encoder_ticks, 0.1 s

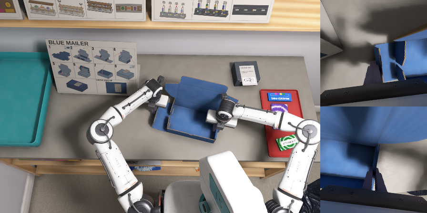R joints 113 21 -115 100 109 -73 83, 438 -82 844, 0 -3 -100, -21 -98 3, 9. L joints 108 36 -118 84 107 -75 31, 528 227 824, 0 1 -100, -21 -98 -1, 0. Torso joints 258. Base. Camera 8 183 2127, 39 1 -92, 4 -100 1
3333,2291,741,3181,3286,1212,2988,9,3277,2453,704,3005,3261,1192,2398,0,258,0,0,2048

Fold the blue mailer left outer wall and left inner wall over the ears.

3318,2272,725,3166,3279,1208,2990,6,3291,2444,719,3001,3276,1169,2403,0,257,0,0,2048
